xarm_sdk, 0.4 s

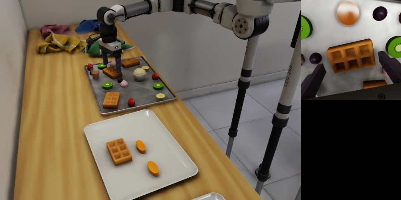R 770 -184 49, 0 0 -100, 48 -88 0, 98. Base. Camera 799 929 583, -15 -82 -55, -98 19 -2
arm.set_servo_cartesian([770.5, -183.5, 49.4, 179.9, 0.2, 28.9])
arm.set_gripper_position(756)
base.move(0.0, 0.0, 0.0)

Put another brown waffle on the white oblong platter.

arm.set_servo_cartesian([772.3, -183.5, 37.9, 179.8, 0.2, 28.9])
base.move(-0.1, 0.0, 0.0)
